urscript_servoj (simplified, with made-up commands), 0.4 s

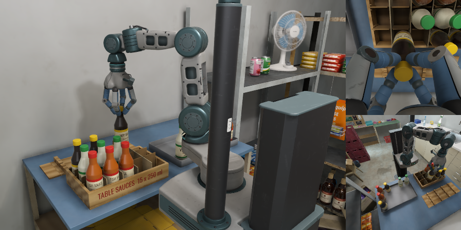R joints 13 -44 -1 101 0 80 -15, 495 126 266, 0 0 -100, 70 71 -1, 18, tips 0 -19 155, 19 0 155, 0 19 155, -18 0 156. Torso joints 589. Base. Camera -469 641 613, 73 -60 -32, -63 -78 1
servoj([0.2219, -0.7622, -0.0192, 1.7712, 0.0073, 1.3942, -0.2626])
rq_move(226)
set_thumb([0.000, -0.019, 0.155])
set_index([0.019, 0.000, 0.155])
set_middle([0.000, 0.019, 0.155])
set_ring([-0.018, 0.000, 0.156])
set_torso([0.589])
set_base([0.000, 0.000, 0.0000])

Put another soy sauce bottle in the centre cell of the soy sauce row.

servoj([0.1165, -0.7467, 0.0503, 1.6884, -0.0119, 1.4026, -0.1548])
rq_move(249)
set_thumb([0.000, 0.005, 0.140])
set_index([-0.019, -0.001, 0.126])
set_middle([0.000, -0.020, 0.125])
set_ring([0.020, -0.001, 0.125])
